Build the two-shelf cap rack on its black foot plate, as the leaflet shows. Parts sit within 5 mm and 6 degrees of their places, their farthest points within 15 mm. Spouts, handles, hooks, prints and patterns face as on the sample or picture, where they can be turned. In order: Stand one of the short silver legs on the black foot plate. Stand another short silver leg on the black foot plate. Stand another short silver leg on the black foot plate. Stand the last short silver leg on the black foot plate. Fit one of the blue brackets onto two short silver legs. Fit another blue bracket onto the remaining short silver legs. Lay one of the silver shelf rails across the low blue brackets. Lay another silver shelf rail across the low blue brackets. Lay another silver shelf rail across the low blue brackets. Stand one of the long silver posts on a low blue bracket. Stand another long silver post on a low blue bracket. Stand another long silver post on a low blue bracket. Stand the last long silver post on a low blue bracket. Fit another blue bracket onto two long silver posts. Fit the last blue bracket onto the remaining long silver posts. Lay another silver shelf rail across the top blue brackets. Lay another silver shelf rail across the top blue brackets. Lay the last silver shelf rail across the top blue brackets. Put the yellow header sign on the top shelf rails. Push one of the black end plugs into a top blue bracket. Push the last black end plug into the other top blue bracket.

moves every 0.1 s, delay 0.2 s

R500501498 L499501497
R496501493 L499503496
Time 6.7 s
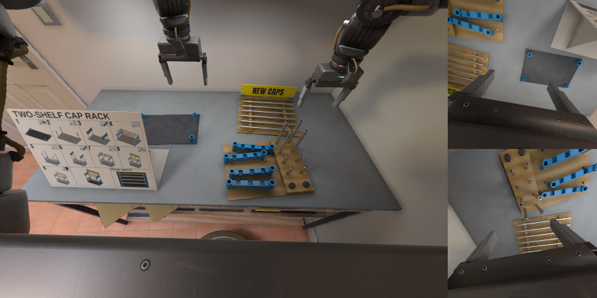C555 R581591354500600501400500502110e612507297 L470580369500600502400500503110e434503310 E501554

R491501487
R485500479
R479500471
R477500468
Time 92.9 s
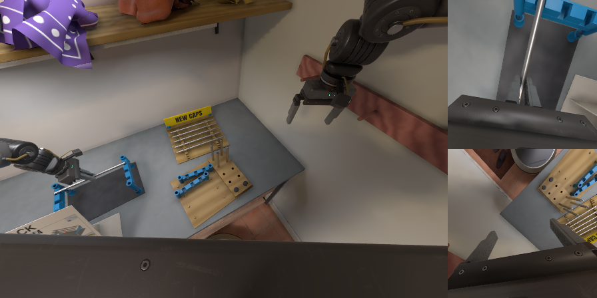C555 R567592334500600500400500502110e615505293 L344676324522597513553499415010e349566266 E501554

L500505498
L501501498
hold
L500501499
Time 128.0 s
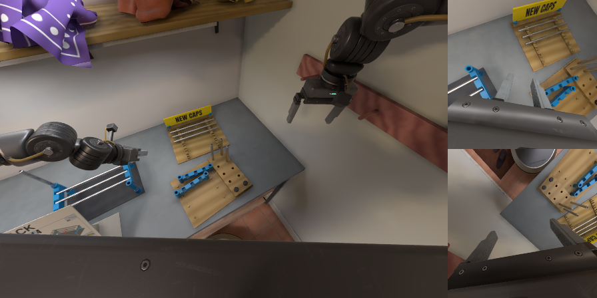C555 R567591334500600501400500502110e615505293 L413640338511581557598500481037e351568270 E501554

L564507512502507500500e548512555
L564506512501507499500e551512548
L564506511501507499500e552513542
L563507510502506500500e553514537
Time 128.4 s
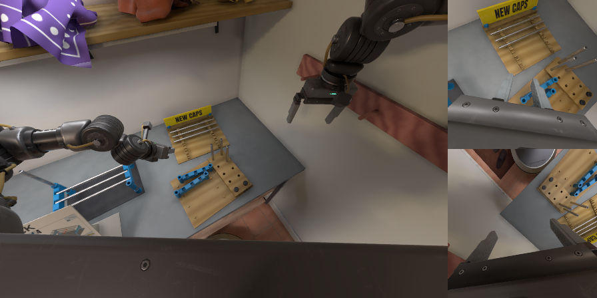C555 R567591334500600501400500502110e615505293 L443644345518580557595500470037e368574294 E501554

L563506511502506500500e553513532
L564506511501507499500e552513525
L563507510501507499500e550512520
L561507510502506499500
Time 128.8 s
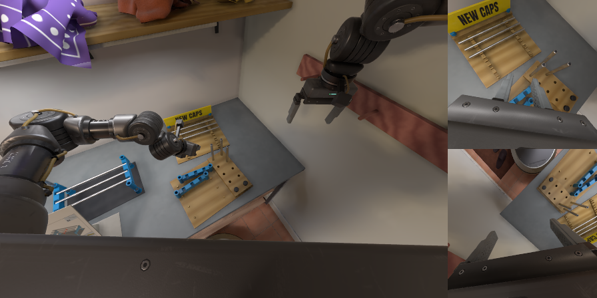C555 R567591334500600501400500502110e615505293 L471647351525578557592500460037e391580310 E501554

L555507509502506499500
L547506507501505499500
L533503505501504499500
L519502502
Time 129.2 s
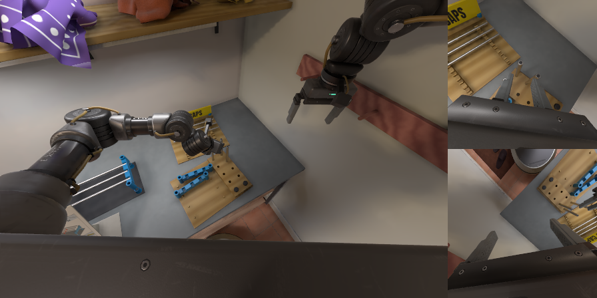C555 R567591334500600500400500502110e614505293 L497650356531577556588500452037e411584317 E501554

L507501500500501500500
hold
hold
hold
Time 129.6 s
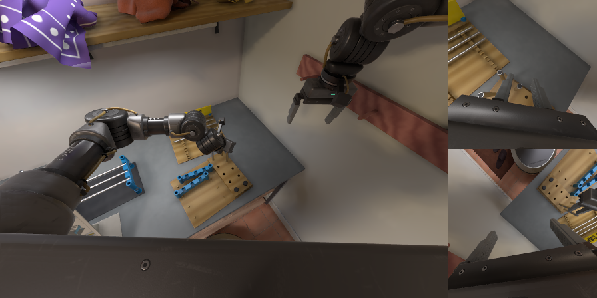C555 R567591334500600500400500502110e614505293 L507651358533577555586500448037e420586319 E501554

hold
L500508498
L500516498
L499520498
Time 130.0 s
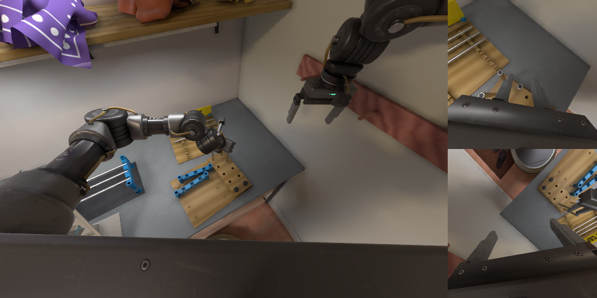C555 R567591334500600500400500502110e615505293 L507651359534577555586500448037e419586319 E501554

L499520498
L499518498
L500513498
L500507498
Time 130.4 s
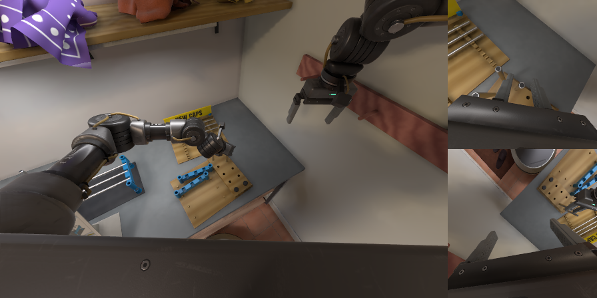C555 R567591334500600500400500502110e615505293 L507659359533577555586500448037e419590317 E501554

hold
hold
L500500498501500500463
hold
